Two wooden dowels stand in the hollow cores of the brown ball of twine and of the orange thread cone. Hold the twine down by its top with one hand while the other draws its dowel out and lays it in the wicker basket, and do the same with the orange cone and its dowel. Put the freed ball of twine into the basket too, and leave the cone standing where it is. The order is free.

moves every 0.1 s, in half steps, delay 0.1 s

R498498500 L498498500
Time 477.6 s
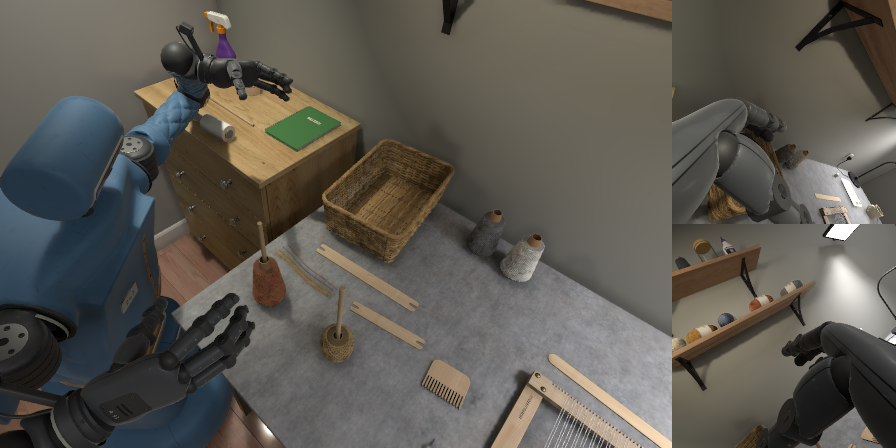C547 R465601307528512595591464478096t517487622i529606624m506607625r482607621e371641231 L469601444565516426427489433096t517513622i529394624m506393625r482393621e400644515

Rm500498500
Rm500481499r501490501
Rm500456486r504458495
Ri500499500m500445464r505437468
Rm500460458r503450449
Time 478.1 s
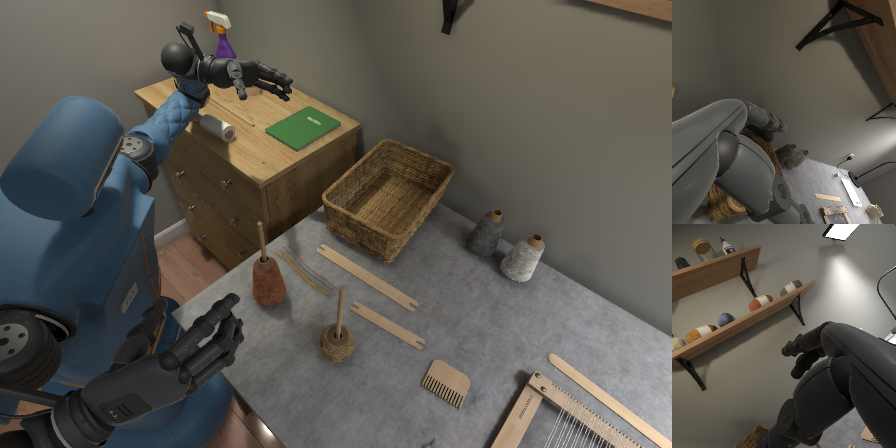C547 R465601307528512595591464478079t517487622i529605624m506561609r486562613e371641231 L469601444565516426427489433096t517513622i529394624m506393625r482393621e400644515

Rm500483470r501478455
hold
Rm500498494r500500492
Rm500499495
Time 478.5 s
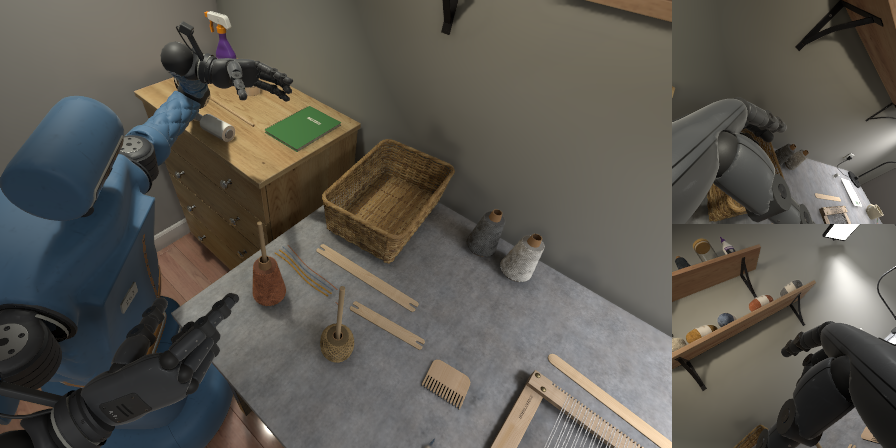C547 R465601307528512595591464478071t517487622i529605624m506544578r487540568e371641231 L469601444565516426427489433096t517513622i529394624m506393625r482393621e400644515

hold
Lr501511502
Lr504542495
Lr505563468
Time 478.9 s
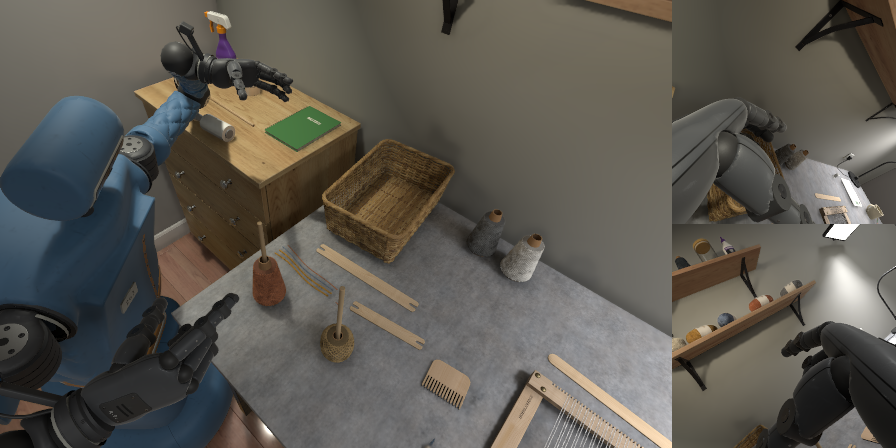C547 R465601307528512595591464478070t517487622i529605624m506543575r487540567e371641231 L469601444565516426427489433096t517513622i529394624m506393625r484411622e400644515

Lr503550450
Lr501522457
hold
Lr500501493
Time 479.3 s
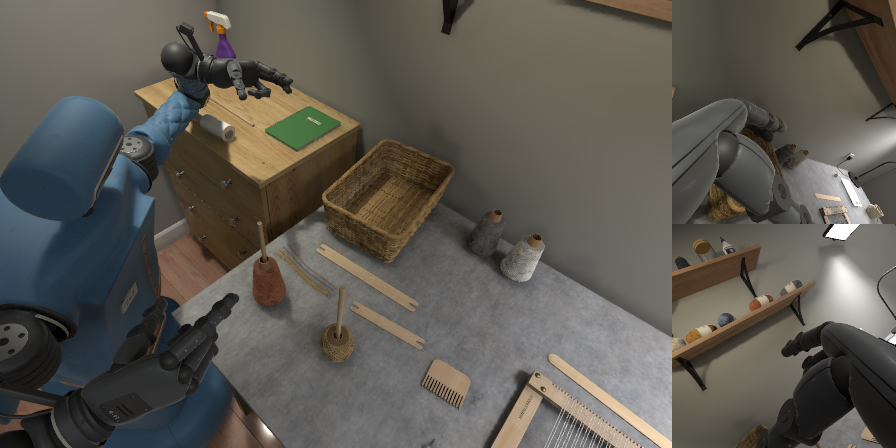C547 R465601307528512595591464478070t517487622i529605624m506543575r487540567e371641231 L469601444565516426427489433096t517513622i529394624m506393625r487460571e400644515

Lr500500495
R496494500 L496492502
R494484499e500486500 L494482501r500499498e506494497
R492470499500500498500e498472500 L492472499500500498500e506484497
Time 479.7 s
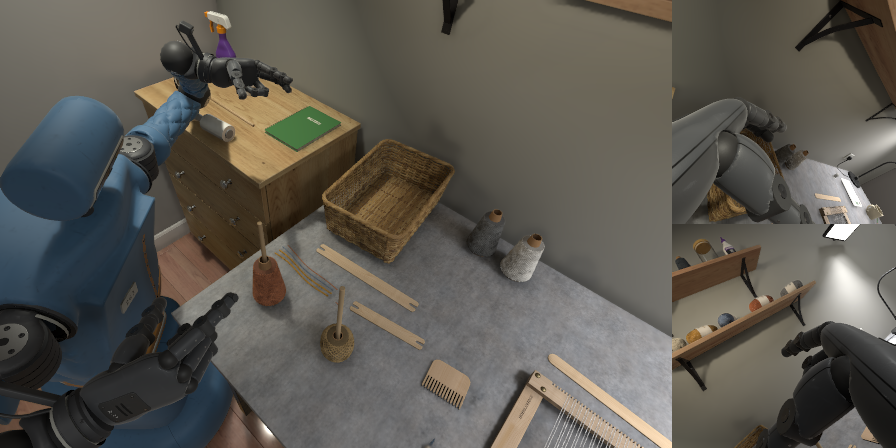C547 R465598307528512595591464478070t517487622i529605624m506543575r487540567e371640231 L469599444565516426427489433096t517513622i529394624m506393625r487460567e401644515

R492460499e502466498 L492460499e511476493
R494454499e508462497 L496452500e515470491
R496444500e510456497 L496444500e517462490
R496448502e510456499 L496448502e511462491
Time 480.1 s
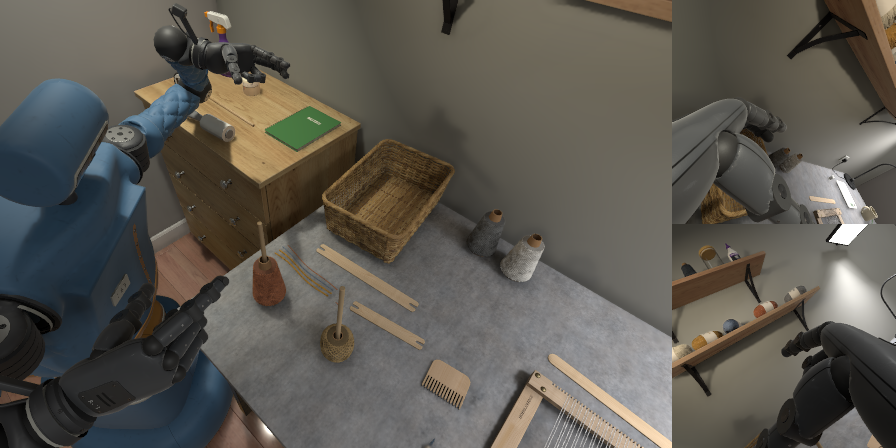C547 R464587307528511595590463478070t517487622i529605624m506543575r487540567e371631231 L467588444565515426427489433096t517513622i529394623m506393625r487460567e404636513

R498456500e508462499 L498456502e505466492
R498458500e508466499 L500460500e503468494
R498460500e506466499 L498460500e499468494
R498458500e508466499 L498456500e501466494
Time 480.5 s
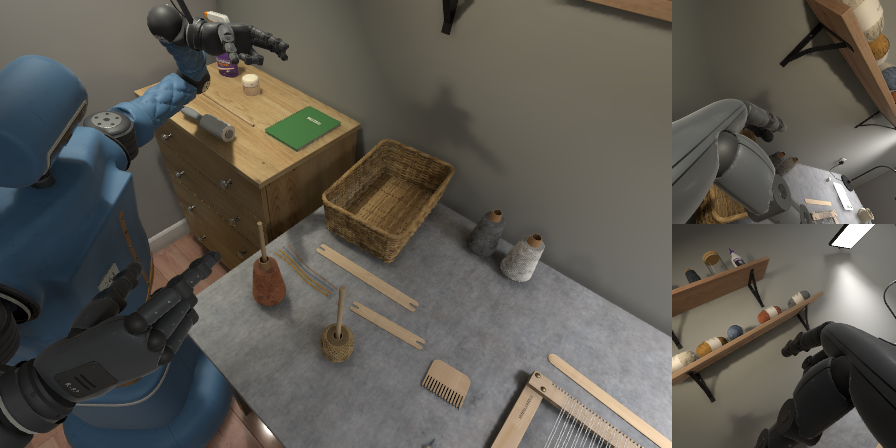C547 R464580307528511595590463478070t517487622i529605624m506543575r487540567e372623231 L468580444565516426427489433096t517513622i529394624m506393625r487460567e404628512

R498454500e510466499 L498454500e501464492
R498454500e510466501 L498454500e503464492
R498456500e508466501 L498456500e501464492
R500460498e508466501 L500458500e499466494
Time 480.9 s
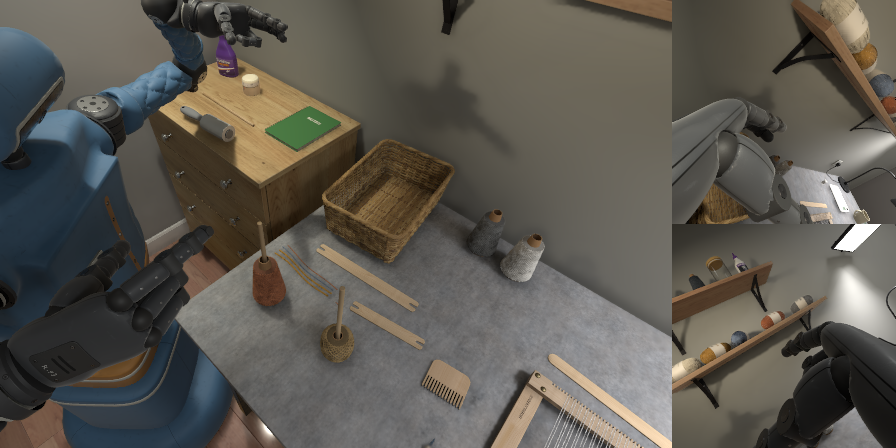C547 R464570307528511595590463478070t517487622i529605624m506543575r487540567e373615231 L468570444565516426427489433096t517513622i529394624m506393625r487460567e404620510

R500458500e510468501 L500460500e501468494
R500460500e512472501 L498458502e503468492
R498464500e510476501 L498464502e503472492
R498470500e508478501 L500470500e503478492
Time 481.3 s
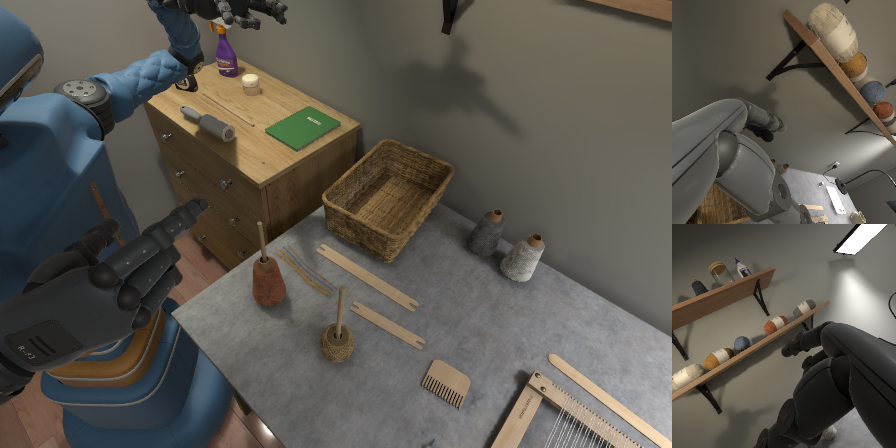C547 R465562307528512595590464478070t517487622i529605624m506543575r487540567e375608231 L468562444565516426427489433096t517513622i529394624m506393625r487460567e404613509

R500466500e510478503 L500466500e505476490
R500468500e506474503 L500468500e501476492
R500478500e502476502 L500478500e499482494
R500490500500500502500e504492500 Le503496494
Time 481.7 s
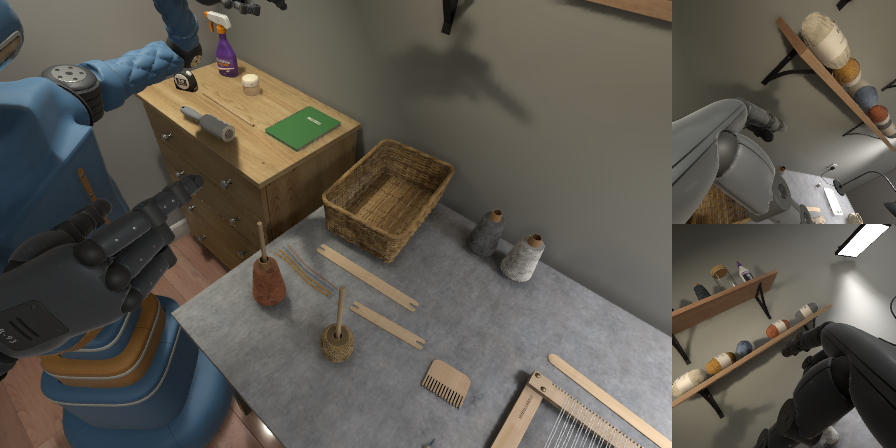C547 R465556307528512595590464478070t517487622i529605624m506543575r487540567e375602231 L469556444566516426427489433096t517513622i529394624m506393625r487460567e404608507

Re508504501 L500498500500500502500
hold
R496496500
hold
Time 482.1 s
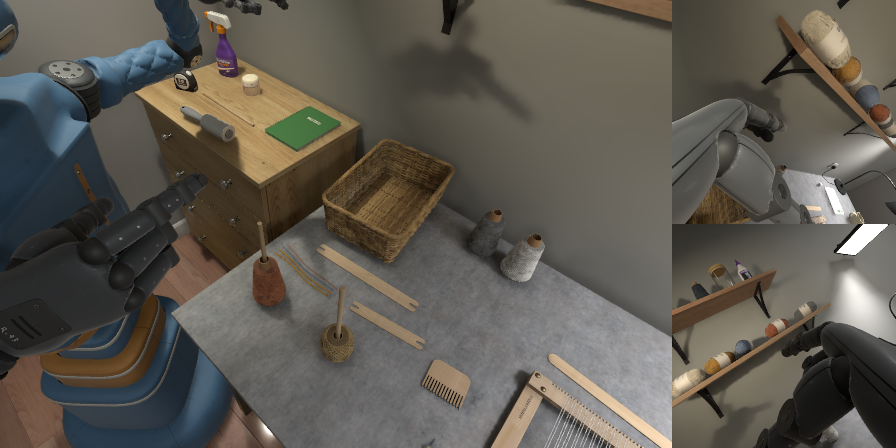C547 R466556307528512595591464478070t517487622i529605624m506543575r487540567e376603231 L469556443565516426427488433096t517513622i529394623m506393625r487460567e405608507

Rt500502500i499496501 Lt500498501i500501501m500502500
R498504504498500500500t500507502i499488502 L496506502500502498500t500493502i499507501m500507500
R499514510496500502500t500512502i498484501 L496518502500504498500t500489502i499511501m500512500
R500532522493498505500t500513501i499487500 L494538501502510500500t500490501i499514500m500512500
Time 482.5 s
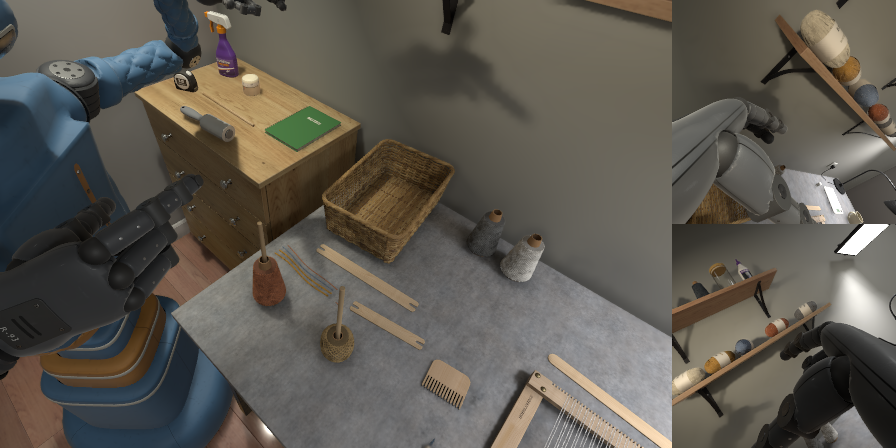C547 R466558308528513595591464478059t517493623i528593625m506543575r487540567e376603231 L469559444564516425426489434089t517506624i528402625m506400625r487460567e402610508

R501550532491496507500i499489499 L492558501504514498500t500488500i499512500m500512500e431530527
R501556534489496509500i499488500 L490564501504516498500t500490500i499512500m500512500
R501552532489498509500t500505499i499487500 L488560499504516498500t500490500i499513500m500512500e449546511
R503552530491498507500t500511500i499489501 L490560497504516498500t500489500i499512500m500512500e485578488
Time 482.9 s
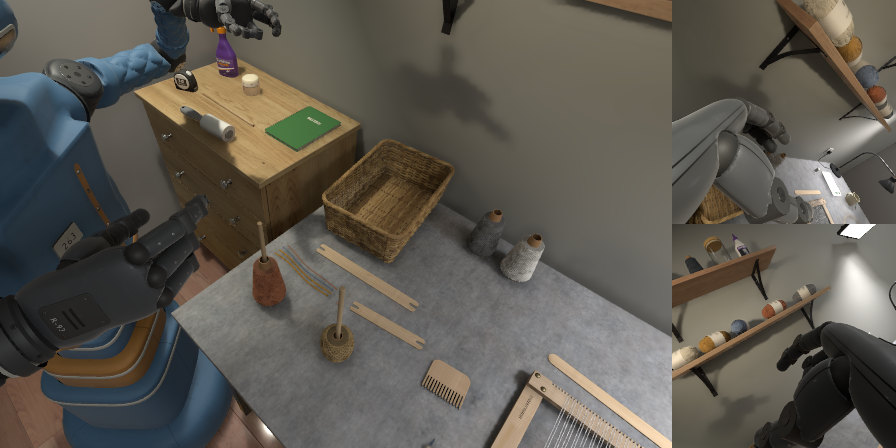C547 R466570315524522594594469483041t517503624i526578625m506543575r487540567e377604232 L467572443556518419419492443059t517493624i527418625m506416625r487460567e388617513

R505560535489496509500t500512500i500495500 L494572499504518500500t500490500i499506500m500512500e501610468
R506572543485496511500t500510500i500497500 L492588501504520500500t500491500i500505500m500505500e486620458
R505580549485496513500t500509500 L488596501504520498500t500496500i500501500e464610458
R503582551485496513500t500498500i500498500 L488598501506522499500t500494499i500506499m500504499r500500499e452594459
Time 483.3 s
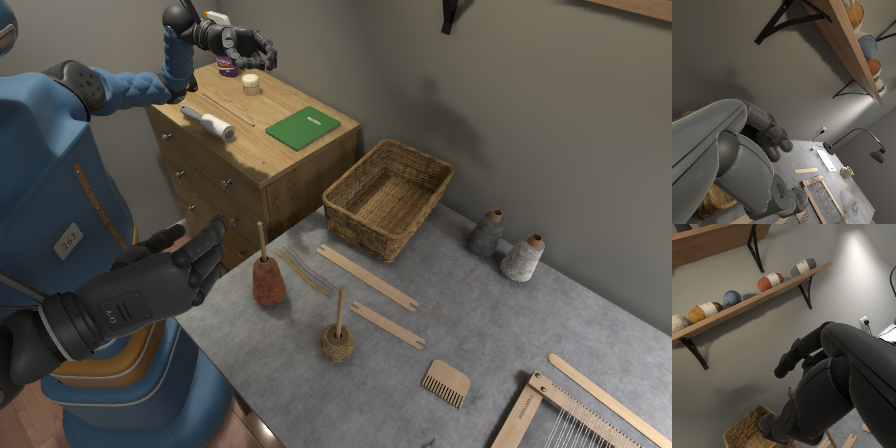C547 R468587324519533592596475489024t517517624i526571625m506543575r487540567e383609233 L465591443543520412411494455040t517482624i526426625m506425625r487460567e384642505

R503582549485496513500t500506499i499490498m500500499r500500499 L488598499506524499500t500499500i500502500m500503500r500501500
R505582549483496512500t500502500i500501500m500501500r500501500 L488596499506524499500t500496499i500502500m500502500r500501500
R505582549483496512500t500506499i500498499 L491592491506522499500t501485497i500506499m500506498r500500498
R505582549485496513500t500502500i501505501m500500501r500500501 L496586481506520499500t500499500i500499500m500499500r500499500
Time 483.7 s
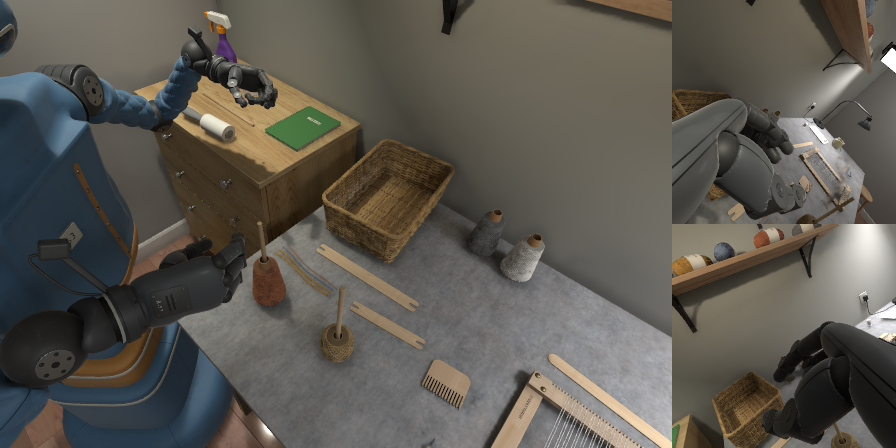C547 R469606335513546588598484494020t517520623i525568624m506544575r487541567e393617237 L462613442528523407404497471029t517475623i526430624m506430624r487460566e372657496

R505582549485496513500 L502578464506520499500m500498501
R507582549485496513500 L507568448504518498500
R507582549485496513500 L513560433504518498500
R505582549483496512500 L516552423504516498500
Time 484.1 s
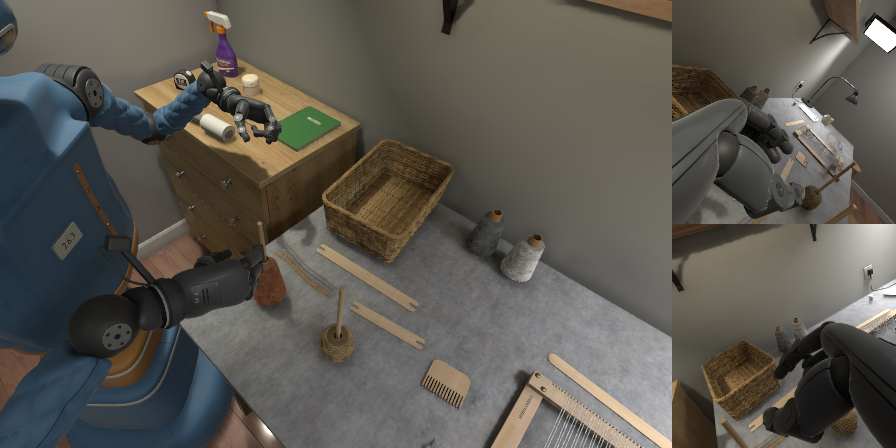C547 R471625346505557582600493499019t517521623i526571625m506544575r487540567e403626244 L464629431514526404401499485034t517478623i526428624m506428625r487459566e371663490

R505582549483496512500 L518548419504514498500
R505582549485494513500 L516550417504516500500e540524462
R505582549485496513500 L516550417504516498500
R505580547485496511500 L518550417504514498500
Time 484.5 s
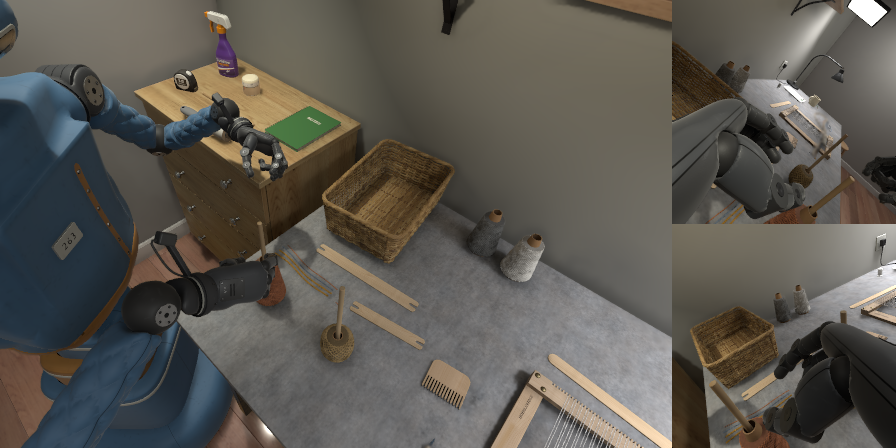C547 R472647358494567574600504504019t517521623i526571625m506544575r487540567e412635254 L468643410501529404400500499034t517478624i526428624m506428625r487459566e379668482

R504568543487496511500 L518548421504514498500
R503554534489498509500 L518546423504514498500
R502532520494498503500 L515540431504512498500
R499512508498500502500 L510534445504510498500
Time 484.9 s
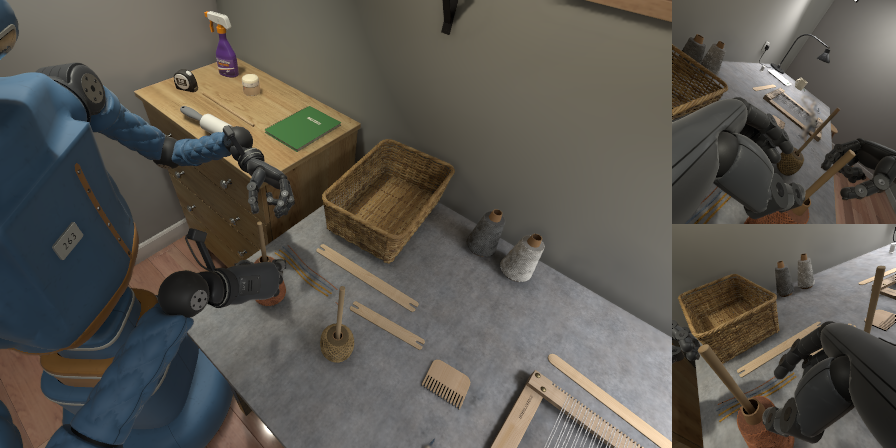C547 R473658364489572569599510505019t517521623i526571625m506544575r487540567e416639262 L472652396492531405400501508034t517479624i526428624m506428625r487459566e387672473

L506520464502506500500
L501506486
hold
hold
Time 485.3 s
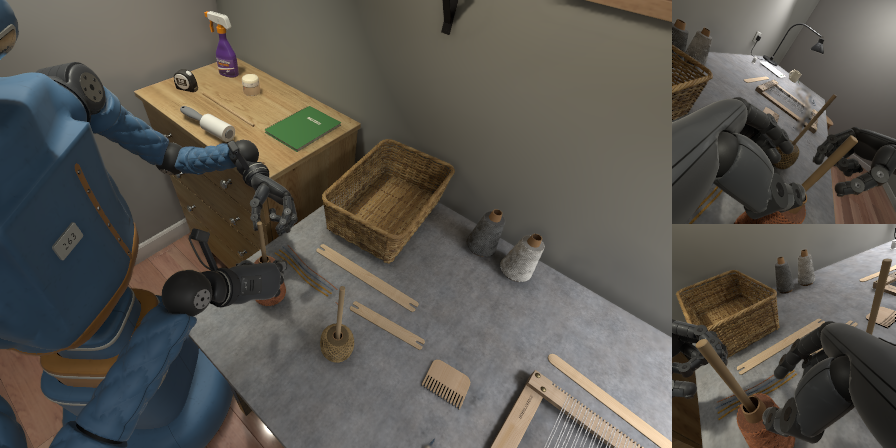C547 R473658364489572569599510505019t517521623i526571625m506544575r487540567e417640262 L473655391490532406401500511034t517479624i526428624m506428625r487459566e389673470

hold
hold
hold
R496494500 L496494502
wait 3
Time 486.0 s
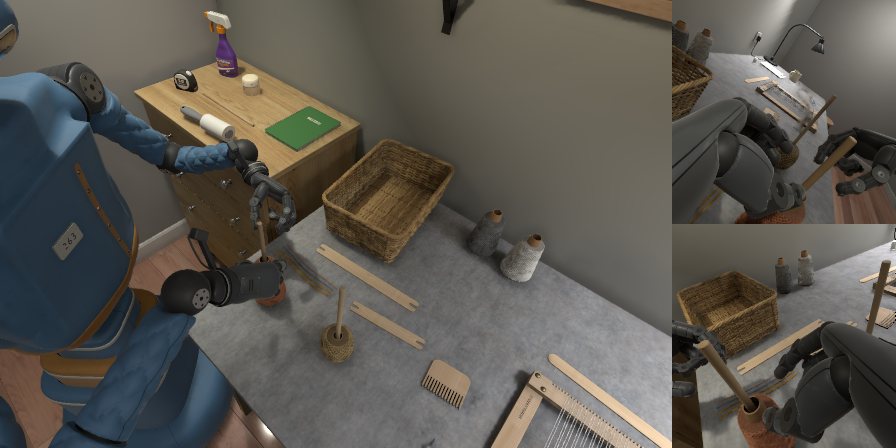C547 R473658364489572569599510505019t517521623i526571625m506544575r487540567e417639262 L472655391490532406401500511034t517479624i526428624m506428625r487459566e389672470

R498500504t500498500i500502500 L498498498t500496500i500502500m500504500
R495504508 L497498494t500495500i500504500m500505500
R494512518t500499500 L495500487
R493518525 L496502481i500501500m500502499
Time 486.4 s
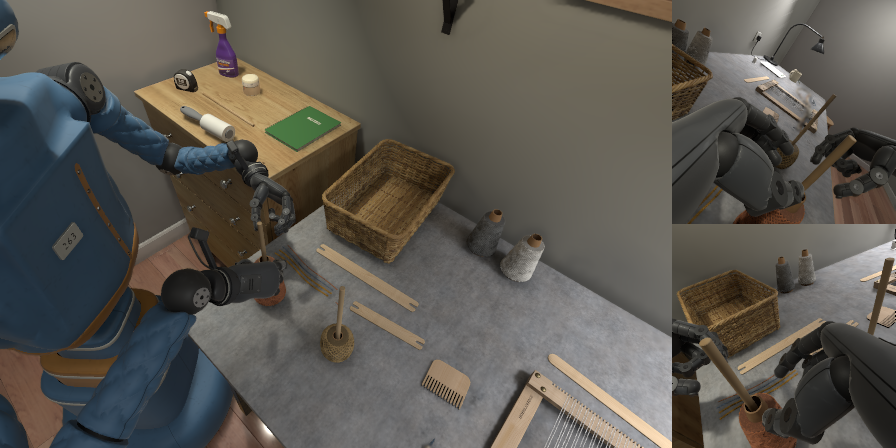C547 R472659366489572569599510505022t517520623i526573625m506544575r487540567e417641264 L472655390490532406401500511026t517474624i526431624m506432625r487459566e389673469

R493524529 L496504478t500497499i500501500m500502499r500500498
R491526531 L495506473t499500500i500499500m500501500r500501500
R493526527 L495504473t500498500i500501500m500502500r500500499
R496524520 L494502475r500500498
